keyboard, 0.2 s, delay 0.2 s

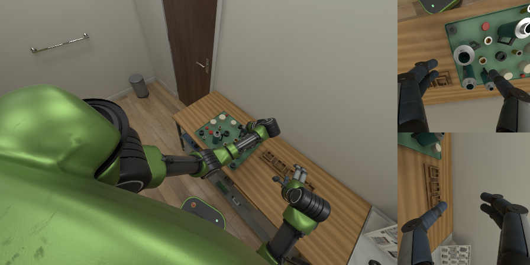R 436 625 169, 52 45 72, 26 -89 37, 62, tips 0 -40 146, 12 39 147, -12 39 147. L 304 740 416, 0 100 0, -41 0 91, 94, tips 0 56 146, 12 -55 147, -12 -55 147. Base. Head 31 58. Camera 1008, 0 84 54, 100 0 0

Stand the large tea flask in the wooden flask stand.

L> a1 f22
